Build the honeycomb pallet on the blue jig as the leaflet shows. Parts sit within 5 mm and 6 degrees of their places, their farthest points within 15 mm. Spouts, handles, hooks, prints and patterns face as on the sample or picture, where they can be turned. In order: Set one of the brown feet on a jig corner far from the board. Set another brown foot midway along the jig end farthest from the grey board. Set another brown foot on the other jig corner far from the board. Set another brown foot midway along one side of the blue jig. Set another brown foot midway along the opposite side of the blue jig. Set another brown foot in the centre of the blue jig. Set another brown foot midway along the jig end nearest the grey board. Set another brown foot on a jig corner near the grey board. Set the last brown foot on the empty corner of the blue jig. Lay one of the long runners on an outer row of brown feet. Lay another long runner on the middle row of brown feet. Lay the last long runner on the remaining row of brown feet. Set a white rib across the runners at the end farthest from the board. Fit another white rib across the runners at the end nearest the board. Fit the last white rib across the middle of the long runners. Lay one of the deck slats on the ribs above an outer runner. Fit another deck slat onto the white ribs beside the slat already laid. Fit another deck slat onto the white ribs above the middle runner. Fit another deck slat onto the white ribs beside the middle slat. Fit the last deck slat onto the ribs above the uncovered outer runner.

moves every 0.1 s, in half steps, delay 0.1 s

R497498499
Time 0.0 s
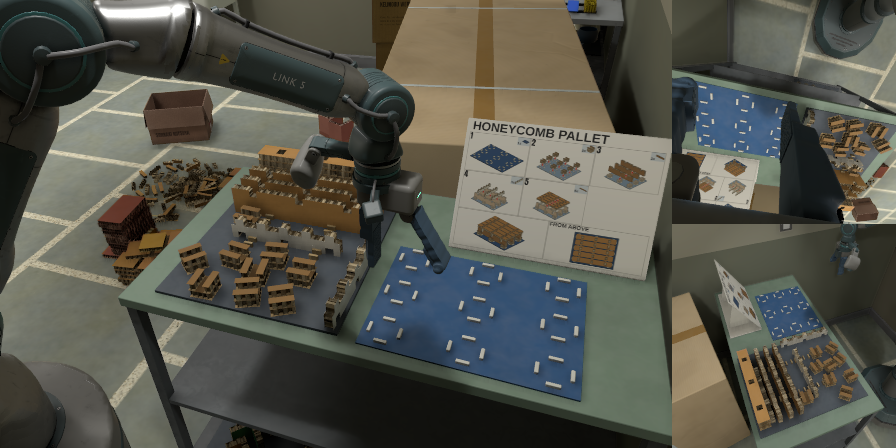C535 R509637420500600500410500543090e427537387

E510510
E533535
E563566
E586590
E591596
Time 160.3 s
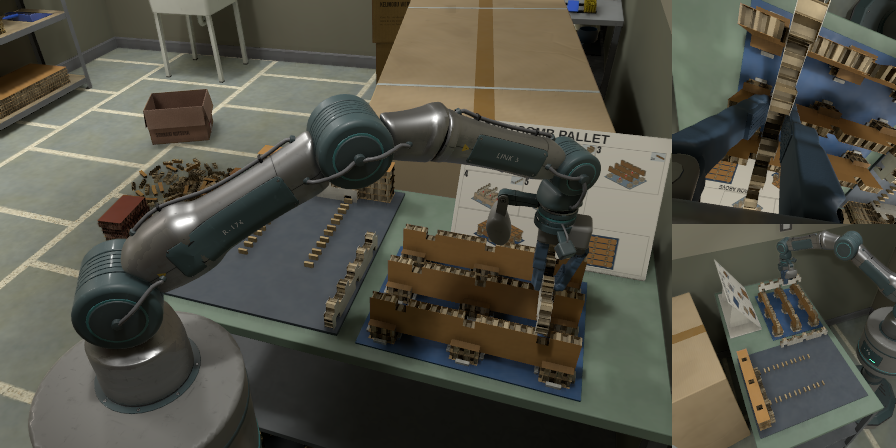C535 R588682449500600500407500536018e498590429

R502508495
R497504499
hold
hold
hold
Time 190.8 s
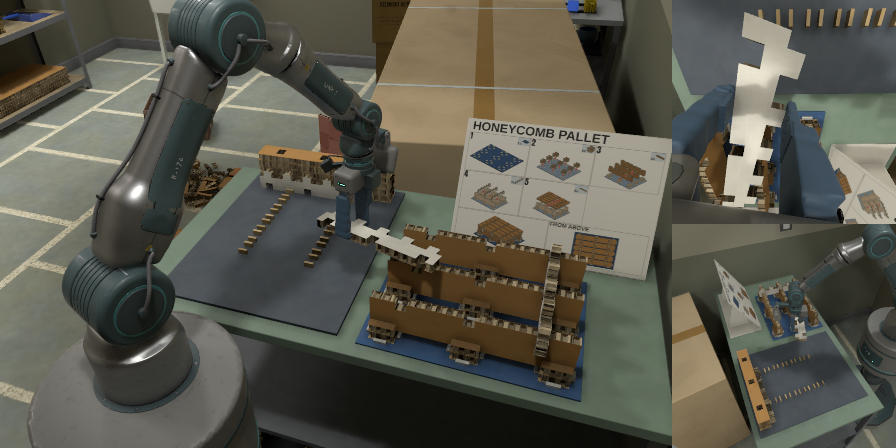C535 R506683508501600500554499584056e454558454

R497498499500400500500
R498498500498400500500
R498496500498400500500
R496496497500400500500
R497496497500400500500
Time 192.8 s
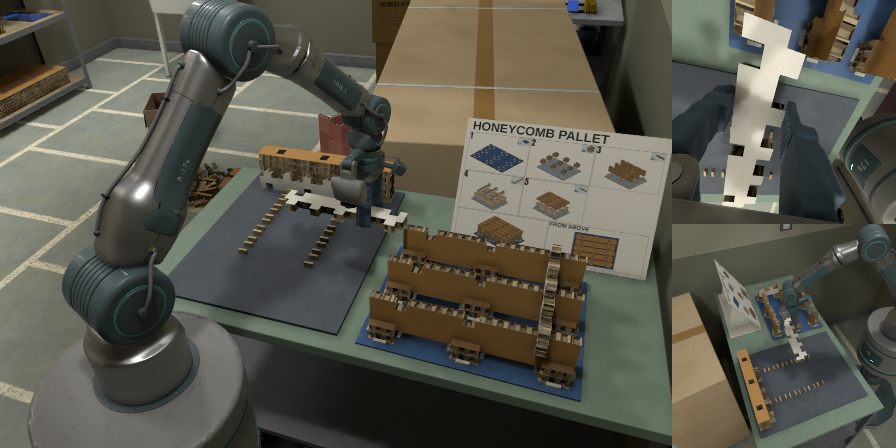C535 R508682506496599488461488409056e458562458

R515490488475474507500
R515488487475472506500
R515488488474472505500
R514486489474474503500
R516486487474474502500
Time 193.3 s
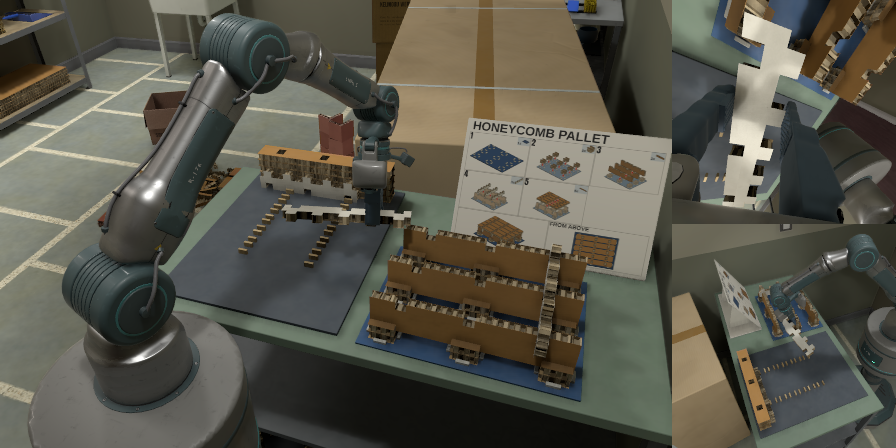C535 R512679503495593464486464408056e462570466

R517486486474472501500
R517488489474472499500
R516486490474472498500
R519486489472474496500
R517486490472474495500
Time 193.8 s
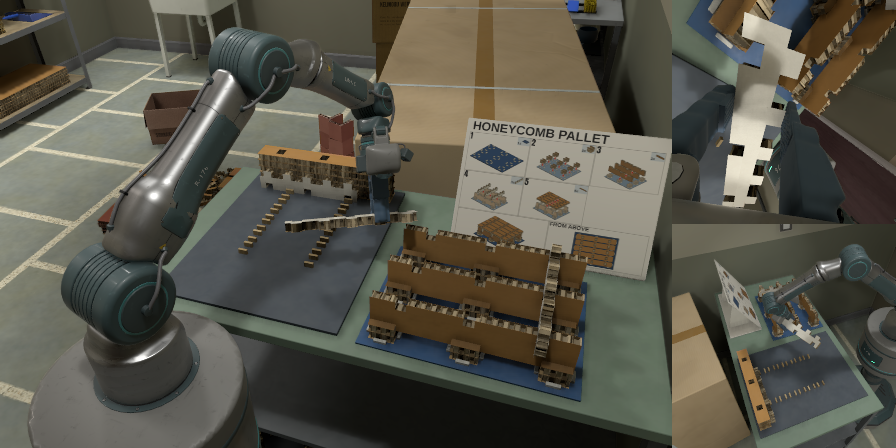C535 R518676501506582442509442419056e462577473

R518486491475472494500
R519486490475472493500
R520488489476472489500
R520488492476472488500
R518488492476472489500
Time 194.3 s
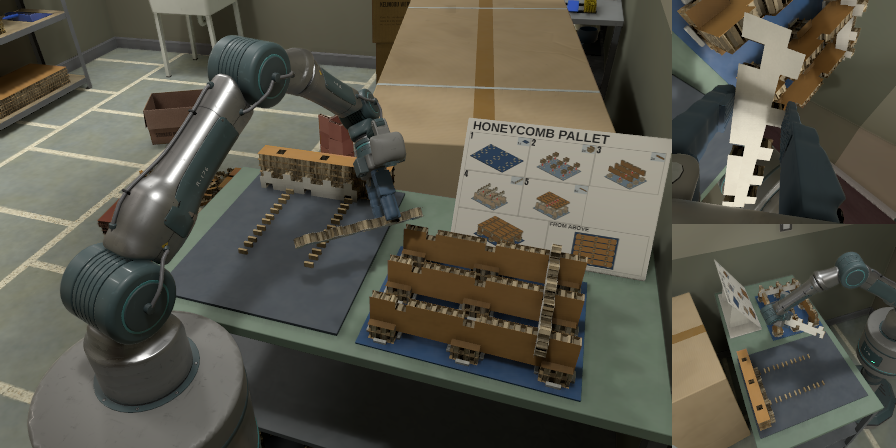C535 R523673498527565429523424440056e460581478

R518490493477474488500
R520490492478474487500
R520492493477472485500
R519492493477472483500
R519494494480472483500
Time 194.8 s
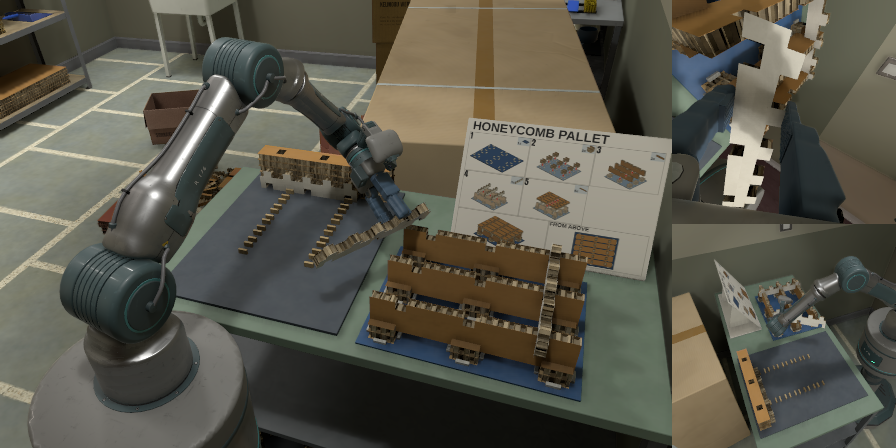C535 R529671497552544427525410464056e456583482

R518494496481472482500
R518496495482472481500
R518498496483474480500
R519500496484474480500
R517502496485472479500
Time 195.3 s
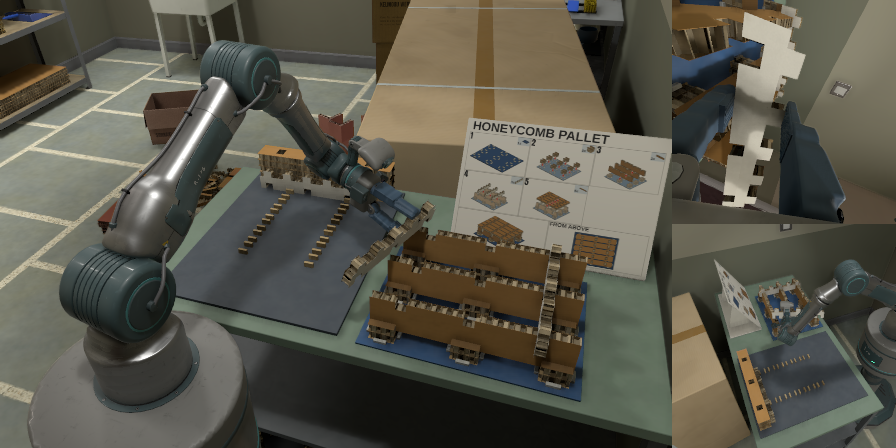C535 R534671496573522436517403485056e455585484

R516500495487474480500
R514500495489478481500
R512502497490480483500
R509502500491482484500
R506500499495486489500
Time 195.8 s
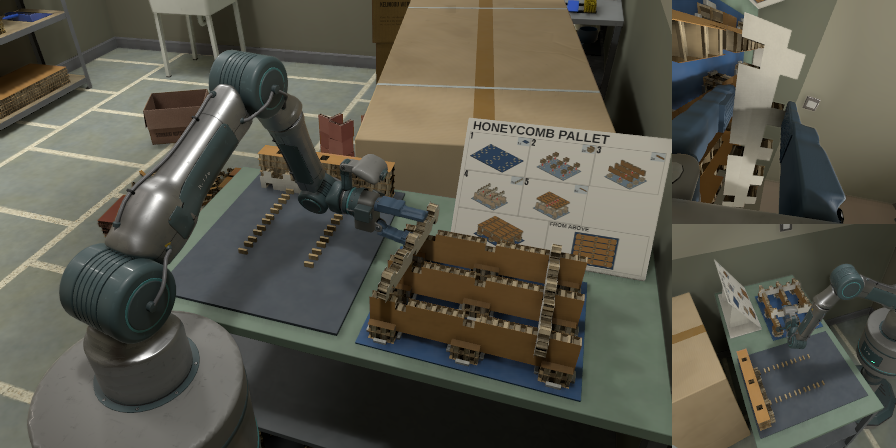C535 R540672496589498455498400500056e458590486

R504498498496490491500
hold
hold
hold
R497504497
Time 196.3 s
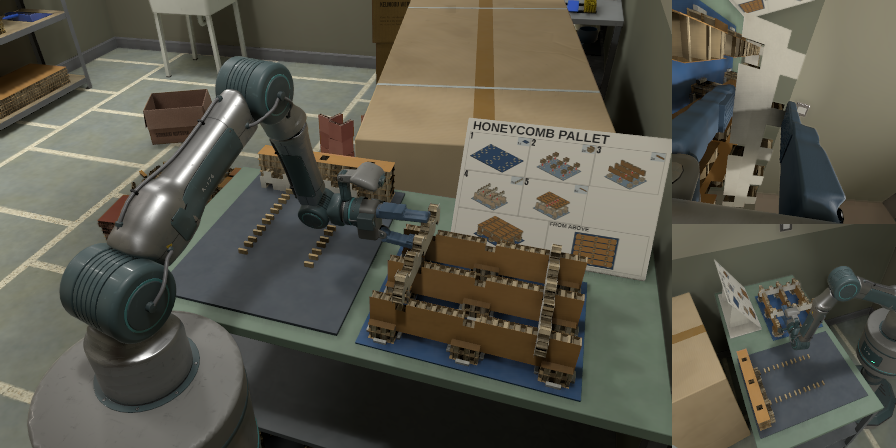C535 R541672496592491462492400503056e460593486

R498512496
R499518498499498498500
R497520499
R497520499
R497516499503500501500
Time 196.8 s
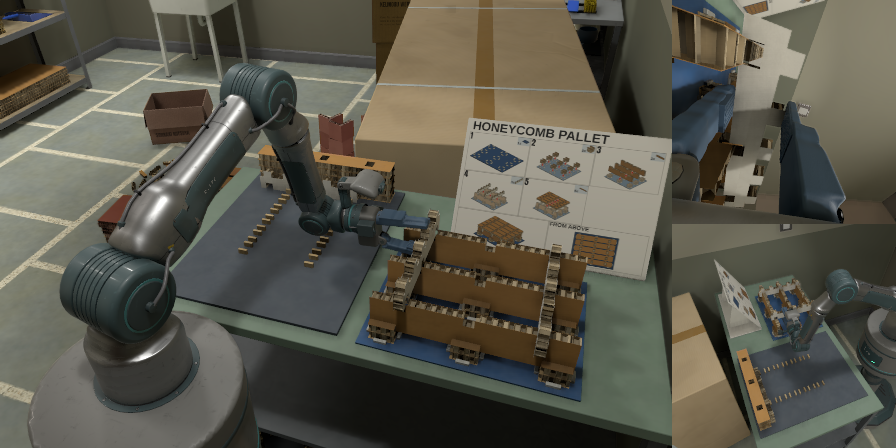C535 R541677496592490463491400504056e461596488

R499510498
hold
hold
R498498501
hold
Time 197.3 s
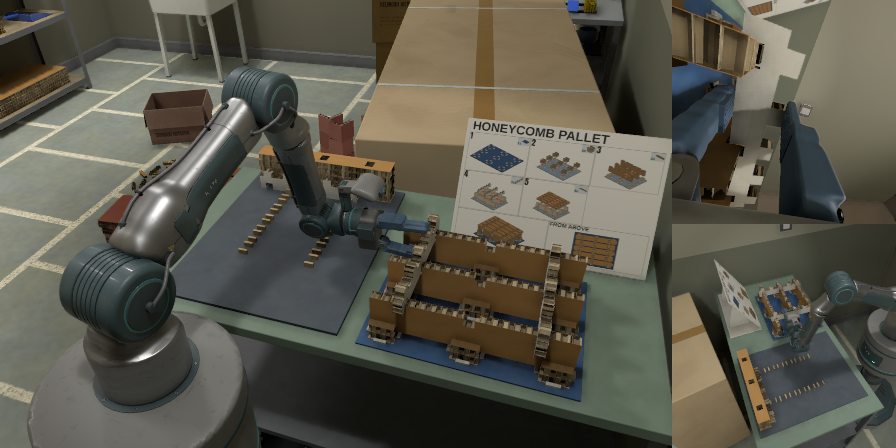C535 R541679496592491462492400503056e461598488

R498500501501498497500
R497500499501498497500
R497504499
R497510499
R497516499
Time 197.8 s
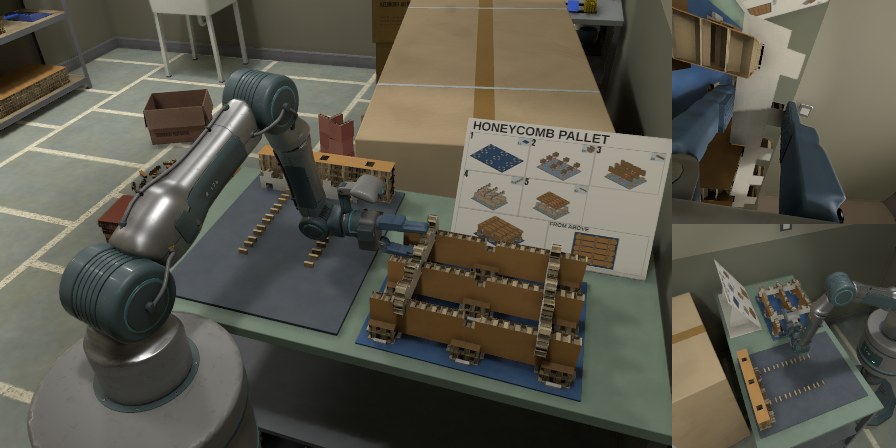C535 R541680496592490463490401503056e461599489

R497522499
R499524498
R499522498
R499514498
hold
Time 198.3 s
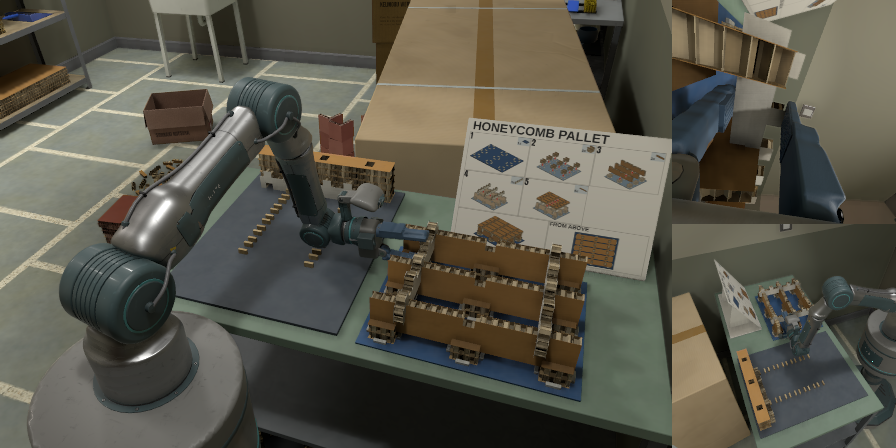C535 R541685496592490463490401503056e462604490

hold
R497506499503500501516
hold
hold
hold
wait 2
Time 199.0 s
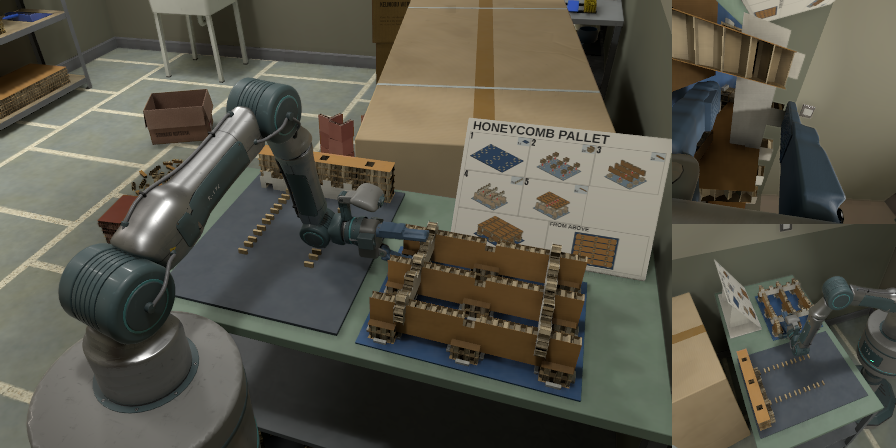C535 R541685496592490463490401503072e462604490

R499502498
R499494498500500500500
R497490499
R496490500500500500500
R487492501
R478496505
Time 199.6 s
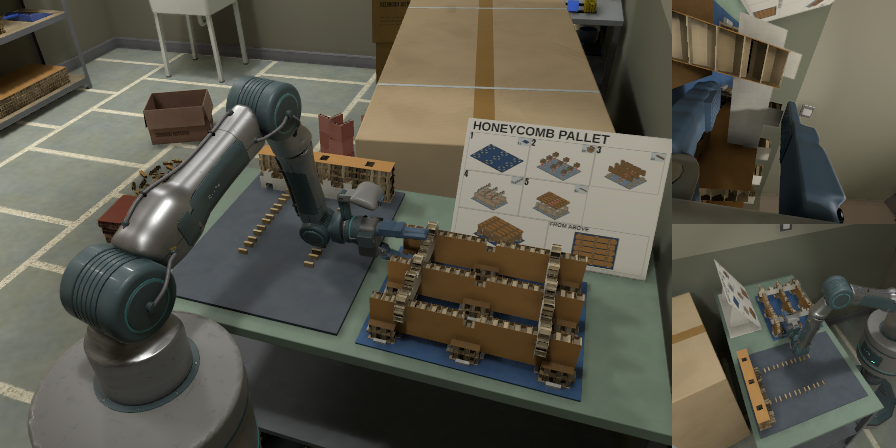C535 R541684496592490463490401503072e462603490

R471496509
R468496511
R473496509
R486496503
R496496500
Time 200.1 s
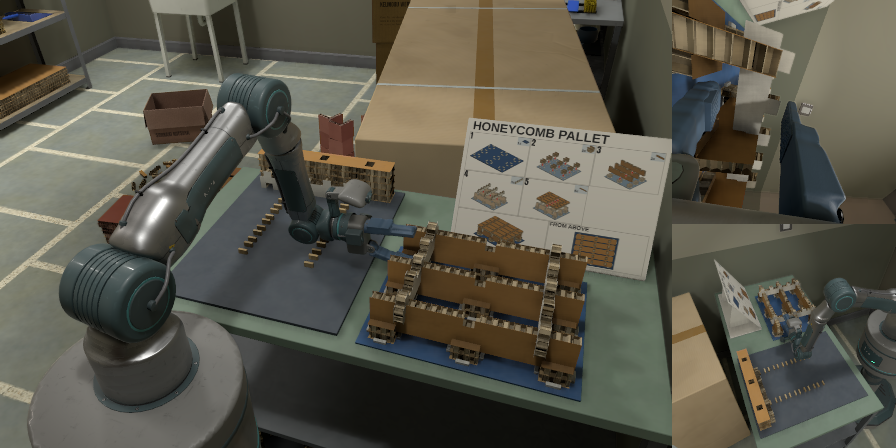C535 R534684499592490463490401503072e458602492

hold
hold
R475484508
R455470516
R461466516503500507500
R481472512507502517500
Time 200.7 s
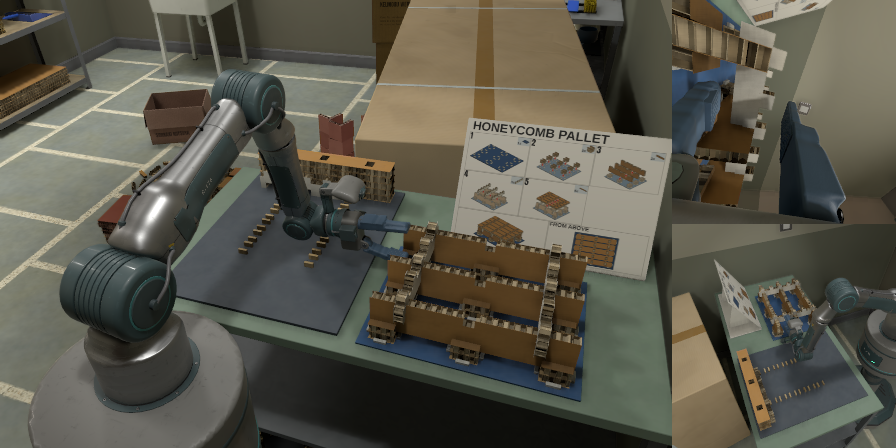C535 R530681501592490463490401503072e454600493

R489480511510506526500
R485484517515506531500
R481486521517508534500
R479490522517510534500
R480494524518512534500
